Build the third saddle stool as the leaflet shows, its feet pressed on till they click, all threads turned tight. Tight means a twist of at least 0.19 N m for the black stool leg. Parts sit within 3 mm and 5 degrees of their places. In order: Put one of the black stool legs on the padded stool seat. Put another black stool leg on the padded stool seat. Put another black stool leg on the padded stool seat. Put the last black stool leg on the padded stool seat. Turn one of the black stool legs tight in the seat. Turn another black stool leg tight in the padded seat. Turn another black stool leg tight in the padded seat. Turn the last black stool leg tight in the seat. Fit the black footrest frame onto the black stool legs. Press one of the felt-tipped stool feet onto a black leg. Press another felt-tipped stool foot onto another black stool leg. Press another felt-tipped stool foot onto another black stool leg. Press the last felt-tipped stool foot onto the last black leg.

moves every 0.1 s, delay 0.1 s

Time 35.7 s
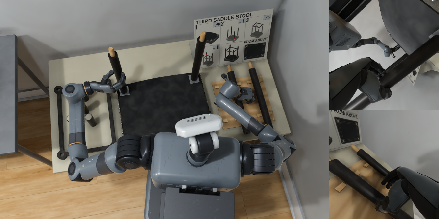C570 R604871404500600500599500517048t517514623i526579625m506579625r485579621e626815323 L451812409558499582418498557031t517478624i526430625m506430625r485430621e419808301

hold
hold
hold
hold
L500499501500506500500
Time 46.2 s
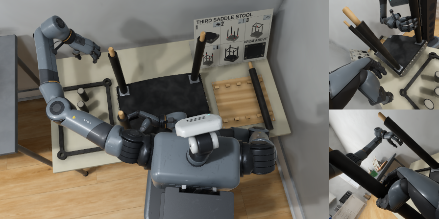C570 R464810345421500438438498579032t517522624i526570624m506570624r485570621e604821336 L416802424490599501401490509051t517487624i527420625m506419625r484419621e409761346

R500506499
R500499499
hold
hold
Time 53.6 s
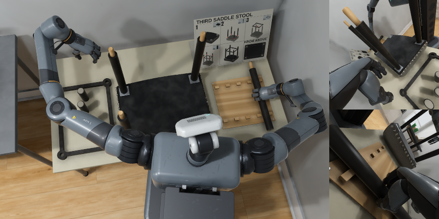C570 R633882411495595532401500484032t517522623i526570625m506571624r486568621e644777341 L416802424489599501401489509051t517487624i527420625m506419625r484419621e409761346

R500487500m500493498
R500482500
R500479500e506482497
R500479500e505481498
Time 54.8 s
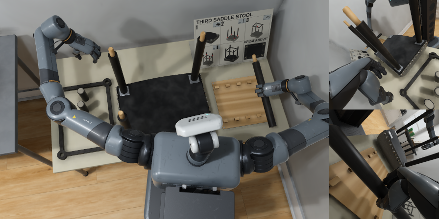C570 R630860409489589544402497482031t517522623i526569625m506570625r486568621e652760329 L416802424489599501401489509051t517487624i527420625m506419625r484419621e409761346

R475447478519493512500
R470451476519492514500
R467456474518491516500
R464459473517489517500
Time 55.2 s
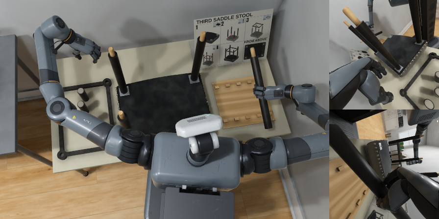C570 R619840401471572563405487471031t517522624i526569625m506570625r486568621e656751315 L416802424490599501401490509051t517487624i527420625m506419625r484419621e409761346

R462462472516487517500
R462465472515485516500
R461468472515484516500
R459471472515483516500
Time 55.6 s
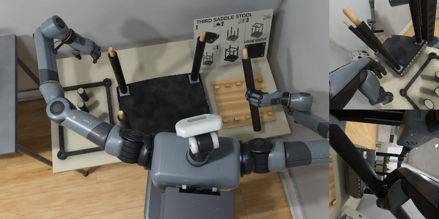C570 R599821387439542568421474445031t517522624i526569625m506570625r486568621e656746306 L416802424489599501401489509051t517487624i527420625m506419625r484419621e409761346

R458474472515483516500
R458476472515482515500
R457478473515481515500t500524493r500496499e501508513
R456481473516480515500
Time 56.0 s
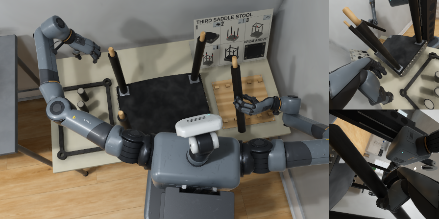C570 R583810376419515557441474423031t517522624i526569625m506570625r486568621e656747307 L416802424489599501401489509051t517487624i527420625m506419625r484419621e409761346

R456484475517480514500
R457488476517481514500
R461493479516483514500
R468500483515485513500
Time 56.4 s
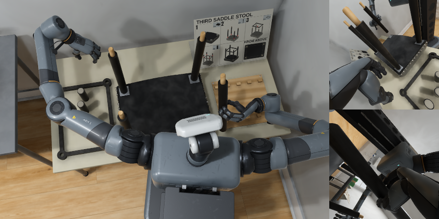C570 R561803363406481528474489404031t516522623i526569625m506570625r486568621e655758319 L416802424489599501401489509051t517487624i527420625m506419625r484419621e409761346

R478505490513488510500
R488508495510491508500
R495507498505495505500
R498503499
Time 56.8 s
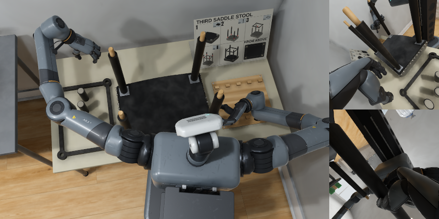C570 R555805360406467511488501401031t516522623i526569625m506570625r486568621e653766326 L416802424489599501401489509051t517487624i527420625m506419625r484419621e409761346

R499500500
R499500499
hold
R499501500
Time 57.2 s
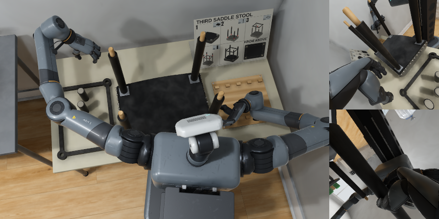C570 R554806359407466511488501401031t516522623i526569625m506570625r486568621e652767328 L416802424489599501401489509051t517487624i527420625m506419625r484419621e409761346

hold
hold
hold
hold
R500501501e499499503
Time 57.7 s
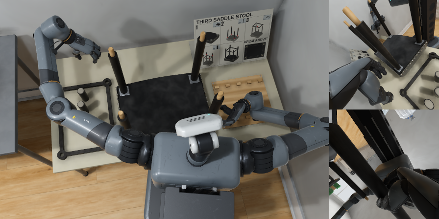C570 R554806360407466511488501401031t516522623i526569625m506570625r486568621e652768328 L416802424489599501401489509051t517487624i527420625m506419625r484419621e409761346

R500502502501500500500e499499504
R500502502e499500503
R500502501
R500503500
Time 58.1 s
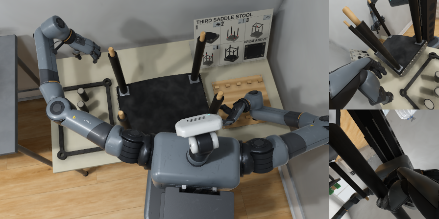C570 R554807360407466511488501401031t516522623i526569625m506570625r486568621e652768329 L416802424489599501401489509051t517487624i527420625m506419625r484419621e409761346

R500504500
R500504500
R500504500
R500504499
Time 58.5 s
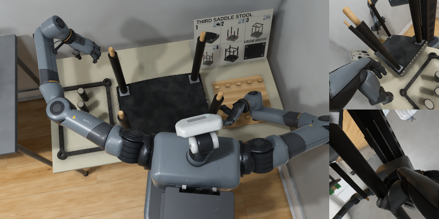C570 R554809361407466511488501401031t516522623i526569625m506570625r486568621e651769330 L416802424489599501401489509051t517487624i527420625m506419625r484419621e409761346

R499504499
R499504500
R500504500
R500504500
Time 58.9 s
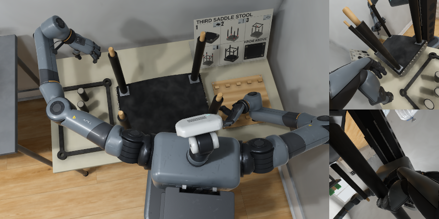C570 R554811360407466511488501401031t516522623i526569625m506570625r486568621e651770330 L416802424489599501401489509051t517487624i527420625m506419625r484419621e409761346

R500499500
hold
hold
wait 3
R500499499500506500500t502523494m500494499
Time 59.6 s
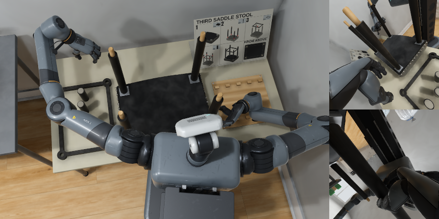C570 R554811360407466511488501401031t516522623i526569625m506570625r486568621e651770330 L416802424490599501401489509051t517487624i527420625m506419625r484419621e409761346

R499499498500512500500
R499499498500514500500
R499499499500513500500
R499497499500508500500
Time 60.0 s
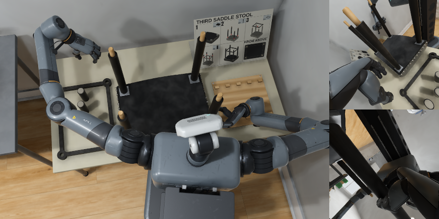C570 R554811360409466523475501403031t516522623i526569625m506570625r486568621e653768324 L416802424489599501401489509051t517487624i527420625m506419625r484419621e409761346

R499495500
hold
hold
R500498500t501518496i500490498m500495499r500497499 L499495498508502497500
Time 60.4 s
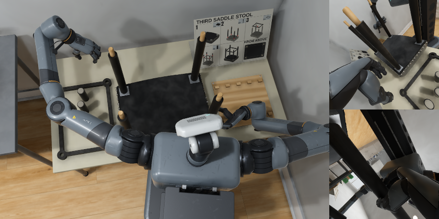C570 R554810360411466530468502405031t517522623i526569625m506571625r486568621e654767321 L416802424489599501401489509051t517487624i527420625m506419625r484419621e409761346

R500500500t500506499i500497499m500498499r500499500 L497491497517503493500
R500500500500500500500t500499500i500501500m500501500r500501500 L492492498523499493500
Rt500499500m500501500r500501500 L489496501526495493500e487475454
R508499497t500498500i500501500m500502500r500502500 L488500510518488497500e493478470
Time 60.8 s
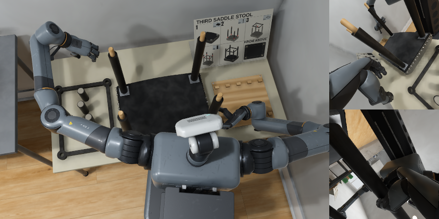C570 R554810360411466530468502405034t517521624i526571625m506572625r485569621e654767322 L414799425498596527400496507051t517487624i527420625m506419625r484419621e403755331

R523499492t500498500i500502500m500502500r500502500 L489504521501478501500e501495503
R534502494502497494500t500495500i501507500m500505500r499507500 L493506527488475501500
R537503501506493484500t500491500i501511500m500509500r499512500 L499505526481479500500
R536503511511488475500t500497500i500504500m500503500r499506500e500471497 L503504520479485499500
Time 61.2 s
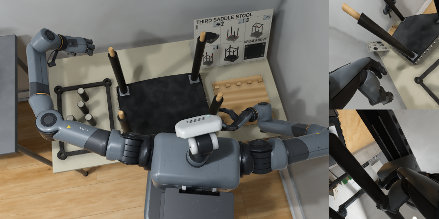C570 R563811358409469528469504405040t517518624i526574625m506575625r485572621e655763317 L410800432490596527402495481051t517487624i527420625m506419625r484419621e404755334

R534506524515485469500t500497500i500503500m500504500r500505500e498477507 L503503513481489498500
R534506534517485467500i500501499e496484514 L503502507486493498500
R534505539518485468500t500499500m500502499e495488519 L502501502
R535502540519485470500
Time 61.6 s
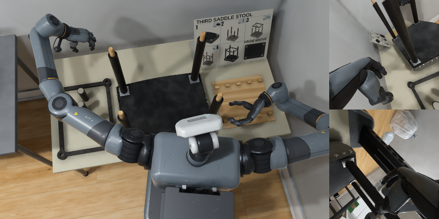C570 R580815368401511505499535406052t517513624i527581625m506581625r484581621e655751320 L412802438491600497406490466051t517487624i527420625m506419625r484419621e412759351

R537498541519485471500
R538495541519484472500
R539492540519483473500
R540488537519482473500
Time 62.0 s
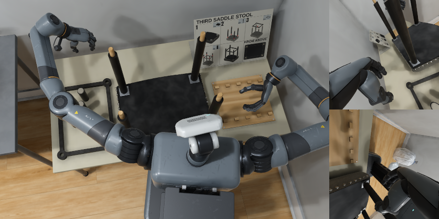C570 R594815383412547493533551420052t517513624i527581624m506581624r484581621e653749327 L412802437490599497407490466051t517487624i527420625m506419625r484419621e412759351

R540485534518481473500
R539482531517481472500
R537480527517481470500
R532479522516482470500
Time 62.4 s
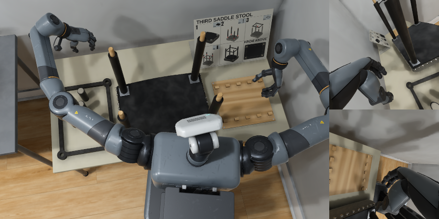C570 R612810397439579489571547448052t517513624i527581624m506581624r484581621e650743332 L412802437490599497407490466051t517487624i527420625m506419625r484419621e412759351

R526481516513484472500e496484499
R519485510511486476500
R511490506509489480500
R505495503507493486500
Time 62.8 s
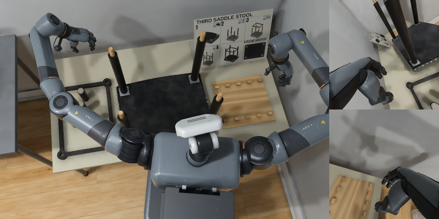C570 R626803404481598498596518478052t517513624i527581624m506581624r484581621e648737332 L412802437490599497407490466051t517487624i527420625m506419625r484419621e412760351

hold
R500499500501499498500
R500500500
R500500500
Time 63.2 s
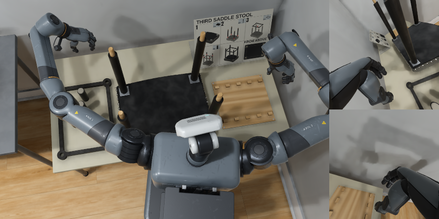C570 R627802405490599502598510483052t517513624i527581624m506581624r484581621e648736331 L412802437490599497407490466051t517487624i527420625m506419625r484419621e412760351

R500499500 L500499500
R500495500e500494500 L500495500e501496501
R500489500e500488500 L500489500e501490501
R500485500e500484500 L500485499e500484500
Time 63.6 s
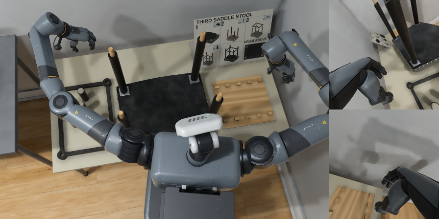C570 R627800405490599502598510483052t517513624i527581624m506581624r484581621e648735331 L412800437491600497406490466051t517487624i527420625m506419625r484419621e412759351

R500481499e500481500 L500481499e500481500
R500476500e500478499 L500475500e501478501
R500473500e500478499 L500473500e501477501
R500476500e500479499 L500476500e500478501
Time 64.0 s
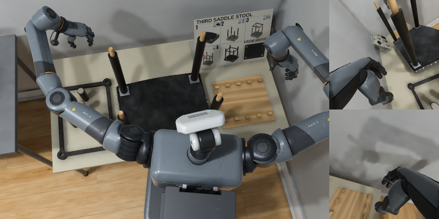C570 R627789405490599502598510483052t517513624i527581624m506581624r484581621e648725331 L412789437490599497406490466051t517487624i527420625m506419625r484419621e412748351

R500481499e500480500 L500481500e500480500
R500480500e500480500 L500480500e500480500
R500480500e500480500 L500480500e500480500
R500481500e500481500 L500481500e500480500
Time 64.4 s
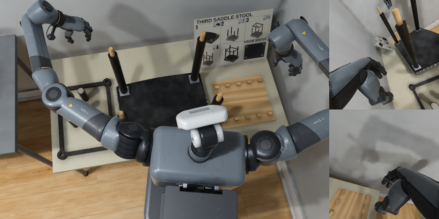C570 R627781405490599502598510483052t517513624i527581624m506581624r484581621e648718331 L412781437490599497406490466051t517487624i527420625m506419625r484419621e412742351

R500482500e500481500 L500482500e500481500
R500482500e500481500 L500481500e500482500
R500480500e500481500 L500480500e500481501
R500480499e500481500 L500481499e500481500
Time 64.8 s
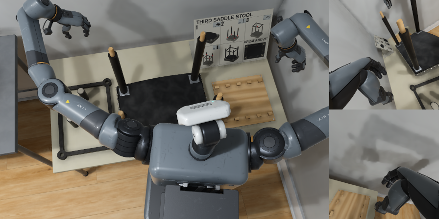C570 R627773405490599502598510483052t517513624i527581624m506581624r484581621e648710331 L412773437490599497406490466051t517487624i527420625m506419625r484419621e412733351

R501480499e500480500 L500480499e500480500
R500480500e500479500 L500479500e500479501
R500480500e500480500 L500479500e501479501
R500480500e500480500 L500481500e500480500
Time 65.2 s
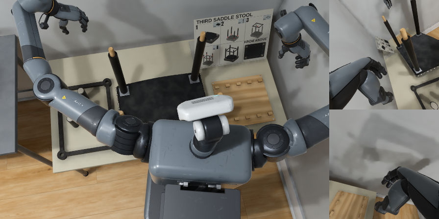C570 R627764405490599502598510483052t517513624i527581624m506581624r484581621e648701331 L412764437490599497406490466051t517487624i527420625m506419625r484419621e412724351

R500480500e500480500 L500480500e500480500
R500480500e500480500 L500480500e500480500
R500481500e500480500 L500480500e500480500
R500481500e500481500 L500481500e500481500
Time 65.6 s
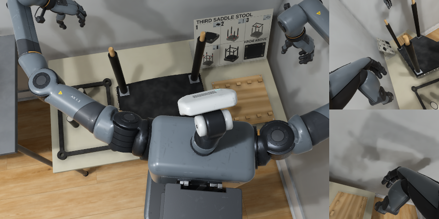C570 R627756405490599502598510483052t517513624i527581624m506581624r484581621e648692331 L412756437490599497406490466051t517487624i527420625m506419625r484419621e412716351

R500482500e500482500 L500482500e500482500
R500486500e500483501 L500486499e500484500
R500492500e500487501 L500492499e500488500
hold
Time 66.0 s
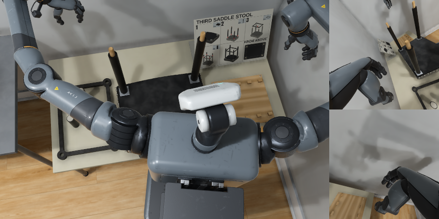C570 R627749405490599502598510483052t517513624i527581624m506581624r484581621e648684331 L412749437490599497406490466051t517487624i527420625m506419625r484419621e412708351

L500500500
hold
hold
hold
B498500502
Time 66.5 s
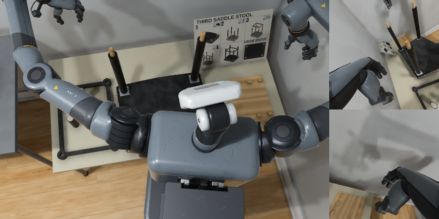C570 R627749405490599502598510483052t517513624i527581624m506581624r484581621e648683331 L412749437490599497406490466051t517487624i527420625m506419625r484419621e412707351

B490500509
R500499499 B476500521
L498498496 B461499536
R497495494 B450498547
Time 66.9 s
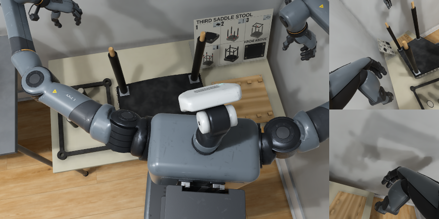C570 R623750404490599501599511486052t517513624i527581624m506581624r484581621e645683328 L406750428490599496408489463051t517487624i527420625m506419625r484419621e408707336

L497496491 B444497552
B442497551
B444497547
B452498540
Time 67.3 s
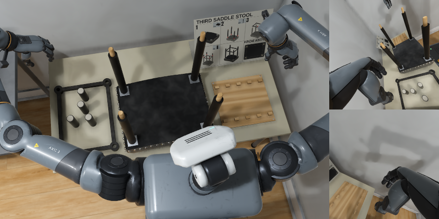C570 R602748390490599500599510502052t517513624i527581624m506581624r484581621e637683322 L384749380491600496415490449051t517487624i527420625m506419625r484419621e401707291

B464499529
R501502502 B478499517
R501502503 L501502505
hold
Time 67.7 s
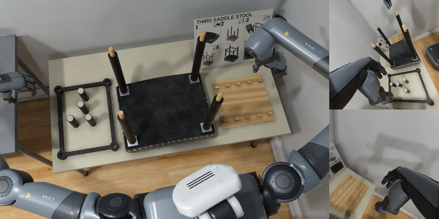C570 R594748382490599500599510510052t517513624i527581624m506581624r484581621e634683318 L378748355492600495419490442051t517487624i527420625m506419625r484419621e401707273

R501503505
hold
hold
hold
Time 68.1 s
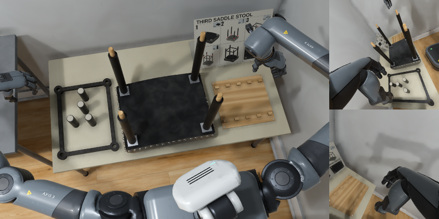C570 R594749384490599499599510509052t517513624i527581624m506581624r484581621e634683318 L378749358492599494419490442051t517487624i527420625m506419625r484419621e401707274

hold
hold
hold
hold
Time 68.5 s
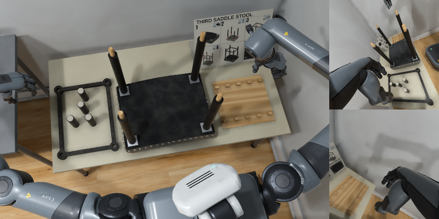C570 R594749383490599499599510510052t517513624i527581624m506581624r484581621e634683318 L378749357492599494419490442051t517487624i527420625m506419625r484419621e401707274

R495485495500495500500 L509486498501502501500
R487471491500489501500 L520474497503505501500
R471472482500483501500 L536471494504508502500
R455483473500478501500 L552476491504509502500
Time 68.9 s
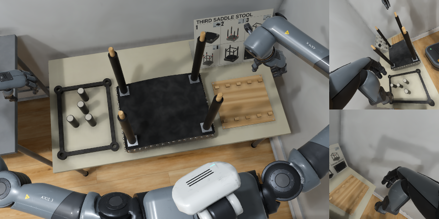C570 R591743382489599498598511518052t517513624i527581624m506581624r484581621e635681316 L382744357490599497417490445051t517487624i527420625m506419625r484419621e400704271

R446496470500476500500 L561483490503509502500
R445506470500477500500 L563491490502509501500
R450513474500479500500e484499518 L564496491501509500500
R457517477499481500500e483499518 L565500490500508500500
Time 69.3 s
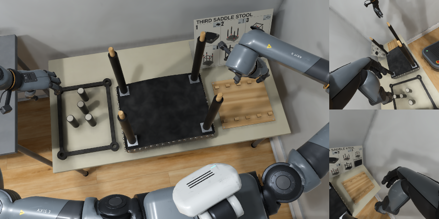C570 R570740369491599496587510549052t517513624i527581624m506581624r484581621e632680320 L406736353487599503411489456051t517487624i527420625m506419625r484419621e399698260

R469518483499483500500 L565503490500508500500
R480517489500486500500 L565506489499508499500
R490511495500492501500 L565509489498508498500
R496505498 L562512490498507499500
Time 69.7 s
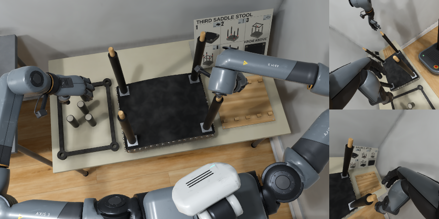C570 R555748361493600493570510571052t517513624i527581624m506581624r484581621e625680326 L437737347487599504406489469051t517487624i527420625m506419625r484419621e399697259

R499502500 L554515492497506499500
R499501500 L546517493496506498500
L532519495496506497500
L520518497497505498500
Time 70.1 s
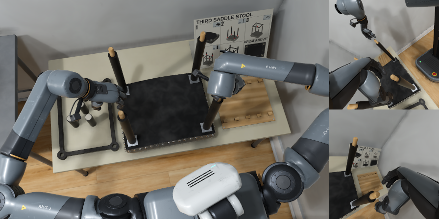C570 R554749360492599493570511571052t517513624i527581624m506581624r484581621e625681327 L458743344488599501403488477051t517487624i527420625m506419625r484419621e399702265

L509512498
L504506499
hold
L501501500
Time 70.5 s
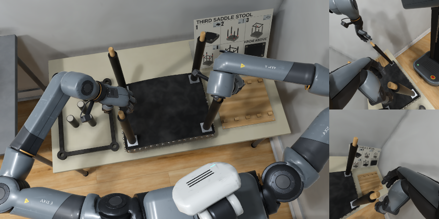C570 R554749360492599493570511571052t517513624i527581624m506581624r484581621e625681327 L463749343489599499402489482051t517487624i527420625m506419625r484419621e400706269

hold
hold
hold
hold
R499506500 L500507499
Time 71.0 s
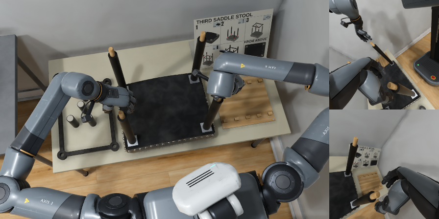C570 R554749361492599493570511571052t517513624i527581624m506581624r484581621e625681327 L463749343489599499402489482051t517487624i527420625m506419625r484419621e400706269

R497514500 L500515499499500499500
R496520501500500499500 L500521499
R496522501 L500523500
R498524500 L500526500
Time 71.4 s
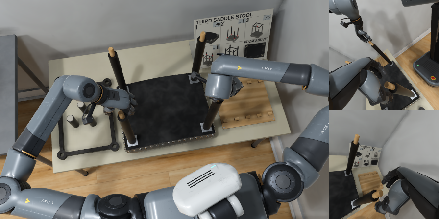C570 R553755361493599493570510571052t517513624i527581624m506581624r484581621e623684330 L464756342490599498402490482051t517487624i527420625m506419625r484419621e400709268

R500525500t500503500i500497500m500498500r500497500 L501527500t500496500i500503500m500504499r500503500
R501524499t500506500i499495500m500495500r500495500 L501525499t500493500i500505500m500506499r500505500
R501523499r500495500 L500524499r500505500
R500519500t500504500i500495500m500495500r500495500 L500521500t500495500i500505500m500505500r500505500
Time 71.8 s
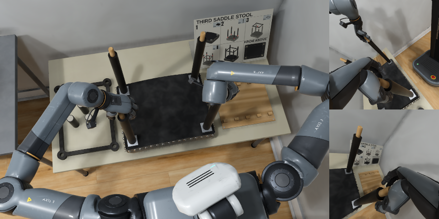C570 R553766361493599492570510571045t517516624i526578624m506578624r485578621e621688332 L464767342490599498402490482042t517482624i526423625m506424624r485423621e400713268

R500516500t500504500i500496500m500496500r500495500 L500517500t500496500i500505500m500504500r500505500
R500509500t500504500i500496500m500496500r500495500 L500510500i500505500m500504500r500506500
Rt500504500i500496500m500496500r500495500 Lt500496500i500505500m500504500r501506500
Rt500504500i500496500m500496500r500495500 Lt500501500i500505500m500499500r501506500
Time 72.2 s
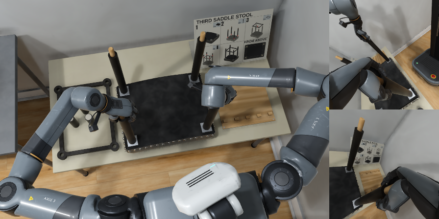C570 R552772361493599492570510571037t517520624i526573624m506573624r485572621e621690333 L464773342490599498402490482034t517479624i526428625m506428624r485428621e400715268

Rt500504500i500501500m500499500r500495500 Li500503500r501506500
Rt500504499i500498500r500498500 Lt501491498i500504499m500502499r500503500
Rt501513497i499493499m500497499 Lt501482496i499507498m500505499
Rt501519495i499488498m500494499 Lt501489498i500506498m500504499
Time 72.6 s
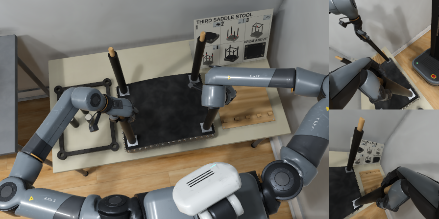C570 R552771361493599492570510571033t517523624i526573625m506572625r486567621e621690333 L464773342490599498402490482033t517479624i526431625m506428624r486435621e400715268

Rm500494498 Lt501488498i499508498m500504499
Rt502519495i499487497m500492498r500498500 Lt501486497i499509498m500505499
Rt502520495 Lt501485497i499510498
Lt501484497m500506499r500501500
Rt503521494i499487497
Rt503522494m500492498e499495500
